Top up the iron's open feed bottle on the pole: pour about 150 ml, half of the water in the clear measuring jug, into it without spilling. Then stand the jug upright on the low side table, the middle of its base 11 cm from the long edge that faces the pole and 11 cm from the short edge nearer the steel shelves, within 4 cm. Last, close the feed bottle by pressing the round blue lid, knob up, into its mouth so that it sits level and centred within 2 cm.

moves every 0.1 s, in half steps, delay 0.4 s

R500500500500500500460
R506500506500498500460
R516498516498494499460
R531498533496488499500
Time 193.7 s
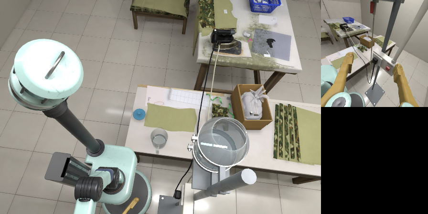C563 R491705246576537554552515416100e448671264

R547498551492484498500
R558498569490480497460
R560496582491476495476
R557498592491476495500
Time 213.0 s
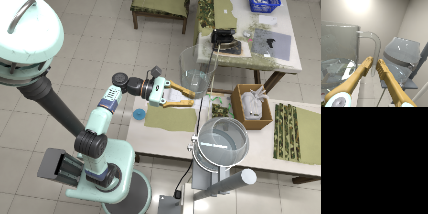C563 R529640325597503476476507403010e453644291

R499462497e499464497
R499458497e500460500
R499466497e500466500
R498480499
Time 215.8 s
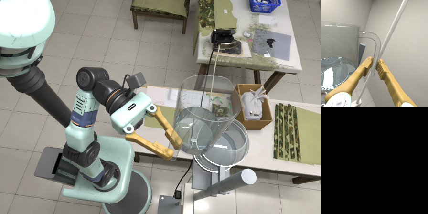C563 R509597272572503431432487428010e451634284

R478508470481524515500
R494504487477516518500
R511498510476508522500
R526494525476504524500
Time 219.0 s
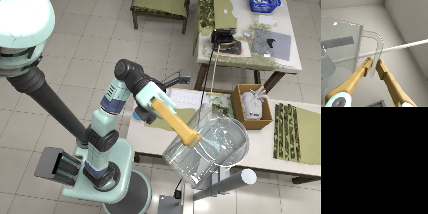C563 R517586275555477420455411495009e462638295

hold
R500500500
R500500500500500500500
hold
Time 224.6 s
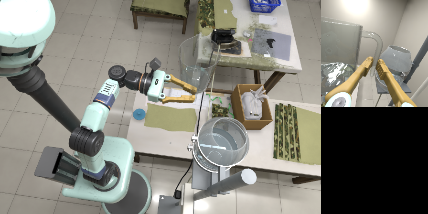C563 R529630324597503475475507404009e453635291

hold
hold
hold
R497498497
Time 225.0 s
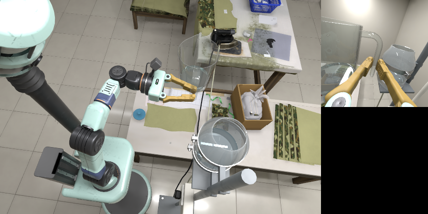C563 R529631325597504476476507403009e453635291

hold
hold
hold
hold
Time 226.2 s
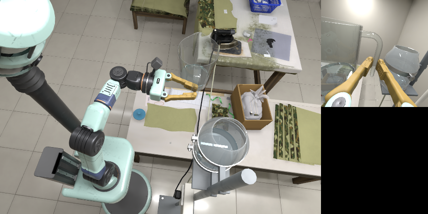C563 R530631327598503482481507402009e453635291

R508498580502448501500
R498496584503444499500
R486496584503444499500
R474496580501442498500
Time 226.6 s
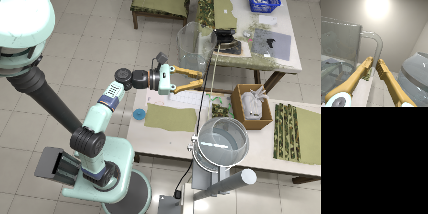C563 R535631340600504507507507400009e454635290

R463496574500442500500
R454498565500444500500
R447496554502446501500
R442496542502450501500
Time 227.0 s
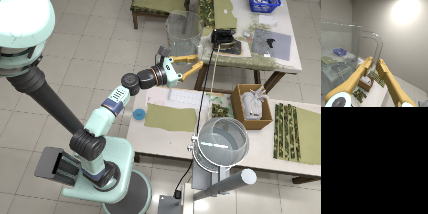C563 R534631358589503545545507411009e454635288

R444496530502456501500
R449498521502462501500
R455498515502468501500
R463498509502476501500
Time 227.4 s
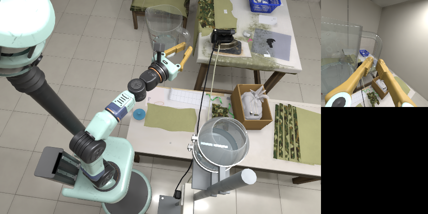C563 R525631371564504576576506435009e455635287

R475498505502484501500
R487498500
hold
hold
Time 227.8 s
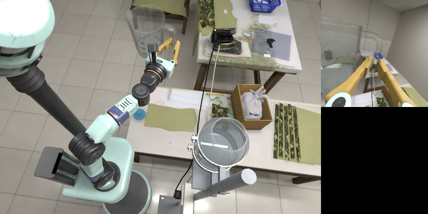C563 R514631376543503590590506457009e454634285

R500500500499500504500
R500502500
R499506497501500503500e500508500
R499514497e500516500
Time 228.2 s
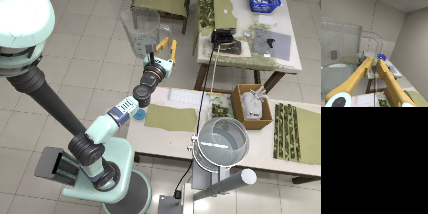C563 R512631376538503592592505462009e454634285

R499522497e500524500
R501528498e500528500
R501534498e500536500
R499540497e500542500
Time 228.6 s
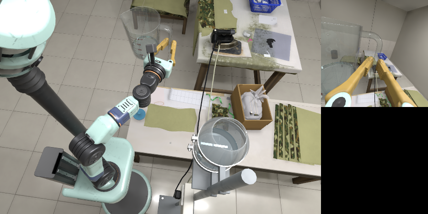C563 R512632376538503592592506462009e454635285

R499544497e500544500
R499550497e500542500
R499550497e500542500
R499546497e500542500
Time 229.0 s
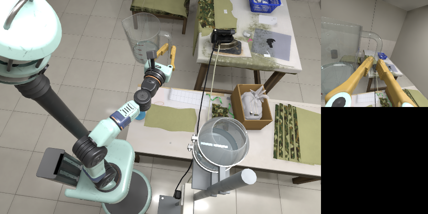C563 R512639376538503592592506462009e454641285

R499542497e500542500
R498540499e502542501
R500540500e502542501
R501542498e502542501
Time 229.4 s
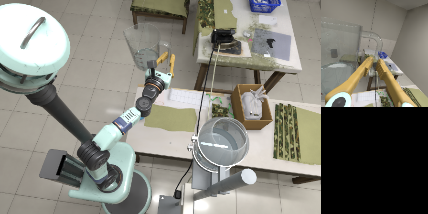C563 R512649376538503592592506462009e454650285

R499542497e500542500
R499540497e500542500
R499542497e500542500
R499540497e500542500
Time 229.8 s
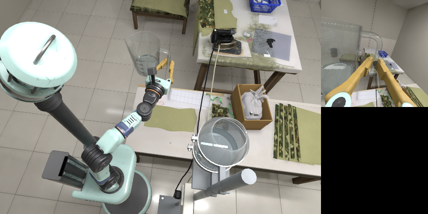C563 R512658376538503592592506462009e454659285

R499538497e500542500
R501542498e500542500
R500542500e502542501
R498540499e500542500
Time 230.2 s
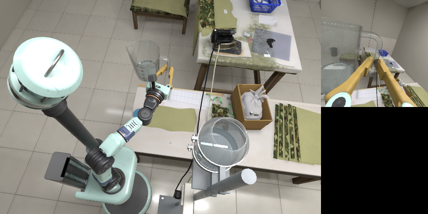C563 R512668376538503592592506462009e454668285

R499538497e500542500
R499542497e500542500
R501542498e500542500
R501540498e500542500
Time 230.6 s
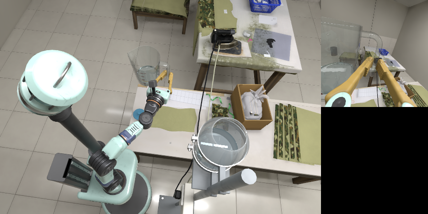C563 R512677376538503592592506462009e454677285

R499540497e500542500
R498542499e500542500
R498540499e500542500
R499538497e500542500
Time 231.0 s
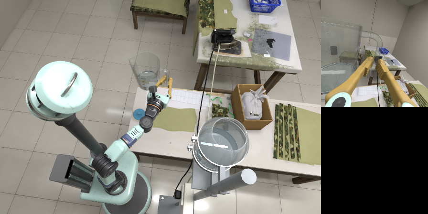C563 R512686376538503592592506462009e454686285

R499540497e500542500
R501544498e500542500
R501540498e502542501
R500540500e500542500
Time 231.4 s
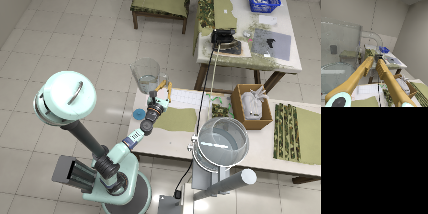C563 R512694376538503592592506462009e454695285

R498540499e500542500
R499542497e500542500
R499540497e500542500
R501540498e500542500
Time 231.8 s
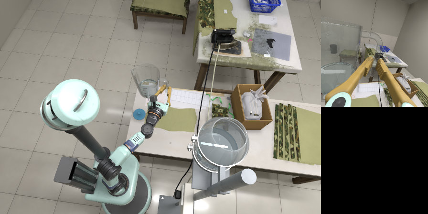C563 R512703376538503592592506462009e454704285

R500540500e500542500
R498540499e500542500
R499540497e500542500
R499542497e500542500
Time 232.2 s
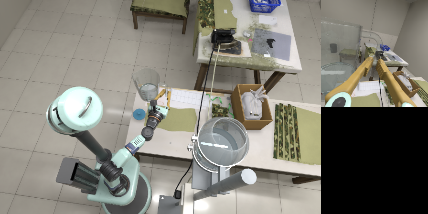C563 R512712376538503592592506462009e454713285

R501540498e500542500
R500536500e502542501
R499528497e502542501
R499522497e500532500
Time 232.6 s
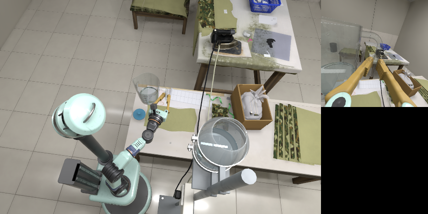C563 R512721376538503592592506462009e454722285

R499514497e500520500
R500508500
hold
hold
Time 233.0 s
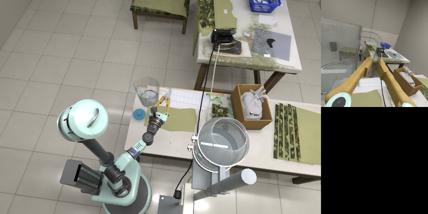C563 R512729376538503592592506462009e454731285

R499500497
hold
hold
R498512499501498503500
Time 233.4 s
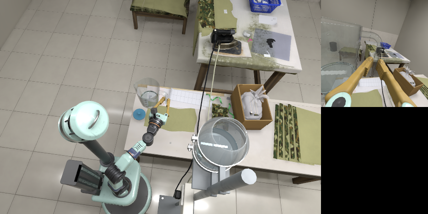C563 R512730376538503592592506462009e454734285

R496530501501496503500
R493556502499492502500
R489578503499488502500
R486596504499486502500
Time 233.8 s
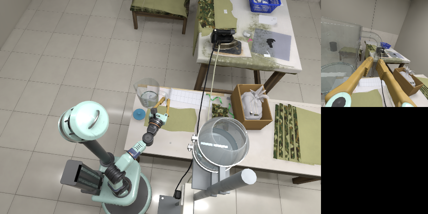C563 R512731376538503593592506462009e454734285

R486606504499486502500
R485610501499486502500
R484610499499486502500
R482608498499484502500
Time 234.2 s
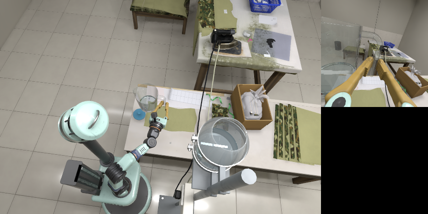C563 R510744377531503595595506469009e455734285

R482608496499484502500
R480608496499484502500
R478606495499482502500
R477606493497480501500
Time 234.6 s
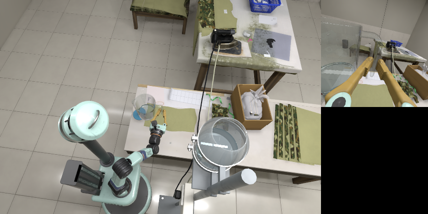C563 R507767377521503598597506479009e462736291

R476606490497480501500
R476606488499482502500
R478606489499486502500
R484608491497490501500
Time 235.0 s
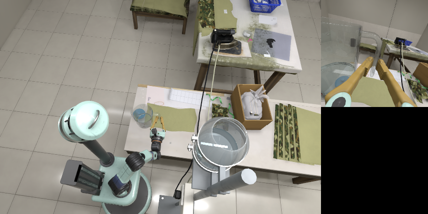C563 R503788377511503599599506489009e474744300

R489610494497492503500
R489608494
R487606494
R487598496
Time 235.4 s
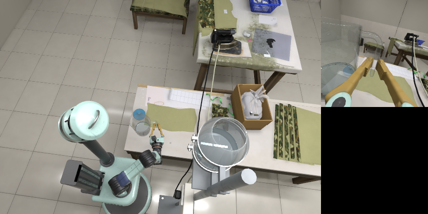C563 R499811374498503600600505502009e488760307

R487586496
R489570496
R492556498
R496544499499500502500
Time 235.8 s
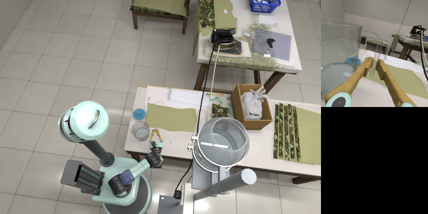C563 R496837373494504600600506506009e494781311

R498534499
R499524497
R499518497498500499529
R498510499498500499500
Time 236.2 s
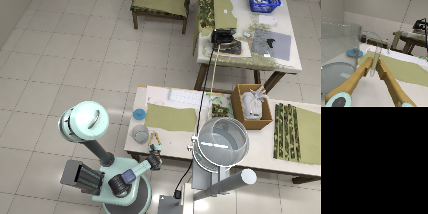C563 R494851373494504600600506506009e493797311

R500504500
hold
hold
hold
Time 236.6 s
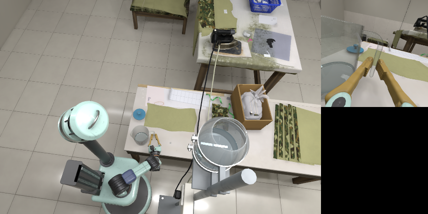C563 R494856373494504600600505506009e492803310

hold
hold
hold
hold
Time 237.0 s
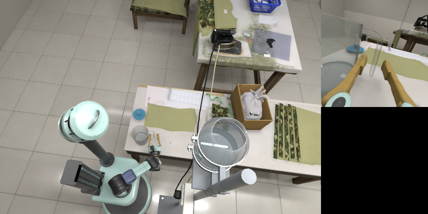C563 R494856373494505600600506505038e492803310

hold
hold
R502500488
R502500473500500500514
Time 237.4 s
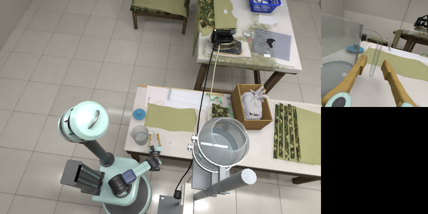C563 R494856373494505600600506505038e492803310

R506496456
R511486447
R527462454
R544438468
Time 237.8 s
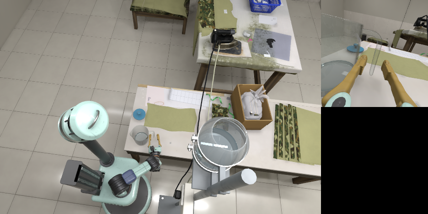C563 R494856371494505600600506505038e493803310

R550422480
R552414489498500499500
R550410501494500498500
R544410512491500495500
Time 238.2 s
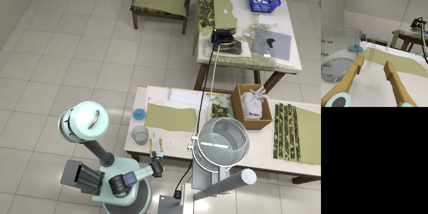C563 R498851361495505600600506505052e498799302

R540408519489498494500
R539408523489498496500
R539408523489500496500
R537410522491502495500
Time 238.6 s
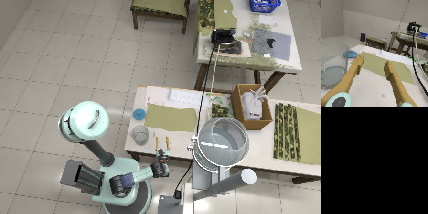C563 R509833360494509599600505505052e501781297

R534420519491500495500
R528432517492500498500
R521450513494500498500
R515468507
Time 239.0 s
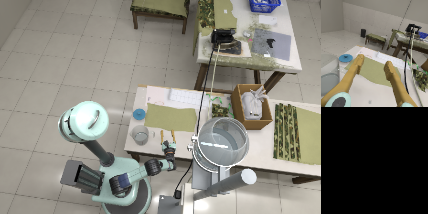C563 R517814365494518598600502506052e495762297

R508484502499502497500
hold
hold
R500500500502500501500
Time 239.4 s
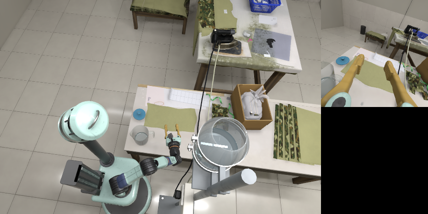C563 R522801368494524597600500506052e489755296

hold
hold
R497504503497500501500
R493516515492500504500
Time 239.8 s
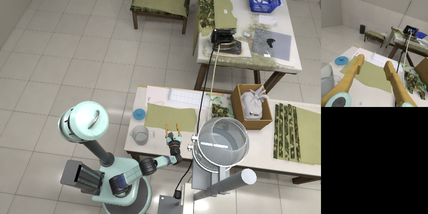C563 R523799368495525597600500505052e489754296

R490530530487502506500
R483544545480504508500
R475554559474506509500
R468562567470508509500
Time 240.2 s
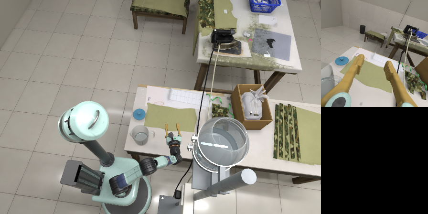C563 R523800369495525597600501505052e489754296

R462568574468512509500
R453568580467516506500
R445564581468522500500
R437556578472526495500
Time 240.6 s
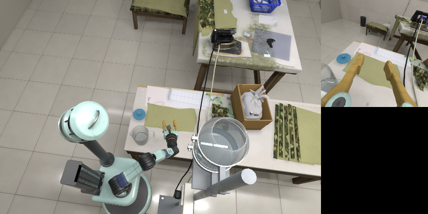C563 R519810380495540592600507502052e487756302

R431544577479528493500
R424528572487530489500
R418514566496530486500
R412500558504530487500
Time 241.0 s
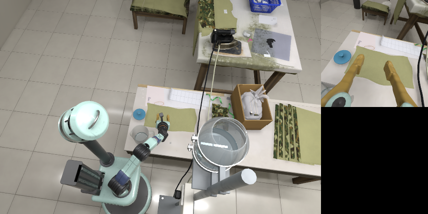C563 R508824397505560580599509487052e480760315

R411486549511528487500
R412476539517524487500
R416472527520520490500
R422472519521516492500
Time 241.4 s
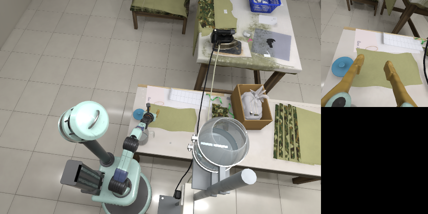C563 R492830411527565571594499466052e465764326

R436474511521512494500
R452480506516508495500
R468484502511504497500
R485492501
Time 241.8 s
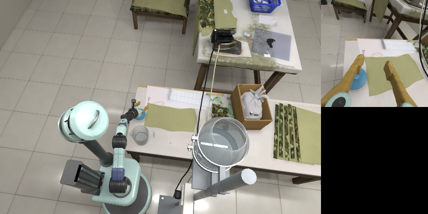C563 R473826418544553572586497449052e449769331

R496498501
hold
hold
R500504500
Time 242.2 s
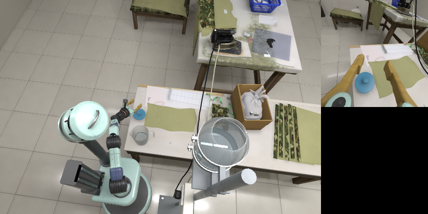C563 R464822419550544575583500445052e441771331

R500516500e500516500
R501530498e500532500
R501544498e500544500
R500552500e499552502
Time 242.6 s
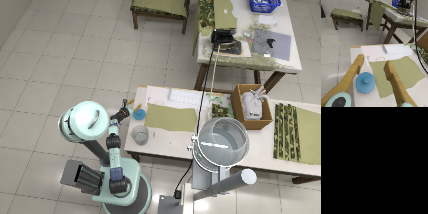C563 R464822420550544575583500445052e441771331

R500554500e499554502
R500548500e499548502
R500544500e500544500
R500542500e500544500
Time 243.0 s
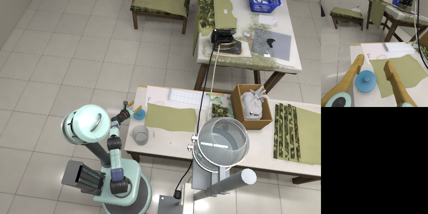C563 R464829419550544575583500445052e441777331

R501544498e500544500
R501538498e501540498
R500524500e501530498
hold
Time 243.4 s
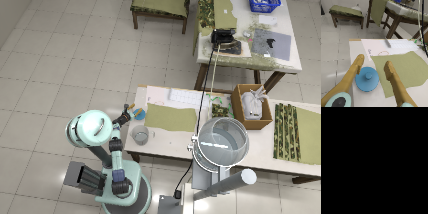C563 R464840420550544575583500445052e441787332

hold
hold
hold
R502510501
